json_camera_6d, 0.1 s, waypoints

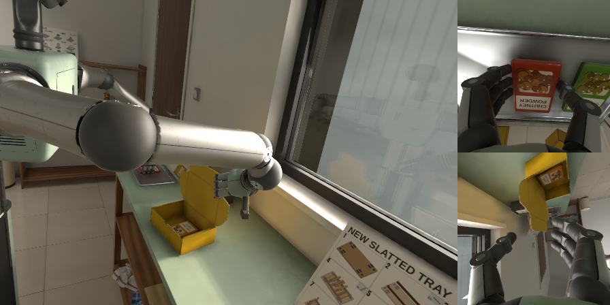R 10 109 845, -31 27 91, -95 -7 -30, 60, tips 0 -39 145, 23 38 147, 0 38 147, -23 38 147. L -468 90 1583, -14 94 31, -49 -34 80, 72, tips 0 47 145, 23 -43 146, 0 -43 146, -23 -43 146. Base. Camera 669, 15 -94 -31
{"right": {"position": [0.010, 0.109, 0.845], "rotation": [0.014, 0.961, -0.275, -0.951, -0.072, -0.299], "gripper": 0.060, "thumb": [0.000, -0.039, 0.145], "index": [0.023, 0.038, 0.147], "middle": [0.000, 0.038, 0.147], "ring": [-0.023, 0.038, 0.147]}, "left": {"position": [-0.468, 0.090, 1.583], "rotation": [-0.861, 0.035, -0.508, -0.488, -0.338, 0.805], "gripper": 0.072, "thumb": [0.000, 0.047, 0.145], "index": [0.023, -0.043, 0.146], "middle": [0.000, -0.043, 0.146], "ring": [-0.023, -0.043, 0.146]}, "base": [0.000, 0.000, 0.000]}

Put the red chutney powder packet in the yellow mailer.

{"right": {"position": [0.010, 0.109, 0.844], "rotation": [0.015, 0.961, -0.276, -0.952, -0.070, -0.298], "gripper": 0.060, "thumb": [0.000, -0.039, 0.145], "index": [0.023, 0.038, 0.147], "middle": [0.000, 0.038, 0.147], "ring": [-0.023, 0.038, 0.147]}, "left": {"position": [-0.465, 0.067, 1.577], "rotation": [-0.855, 0.040, -0.517, -0.498, -0.343, 0.797], "gripper": 0.058, "thumb": [0.000, 0.019, 0.140], "index": [0.023, -0.025, 0.144], "middle": [0.000, -0.026, 0.144], "ring": [-0.023, -0.026, 0.145]}, "base": [0.000, 0.000, -0.001]}
